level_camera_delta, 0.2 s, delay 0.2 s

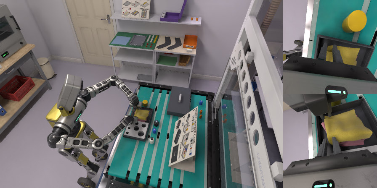R -118 1336 1011, 19 68 71, 97 0 -26, 18. L -88 1334 1117, 8 95 30, 97 0 -26, 18. Base. Camera 1370, -3 71 70, 100 4 0

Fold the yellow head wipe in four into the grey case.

R500502500500500500500 L499501500500500500500
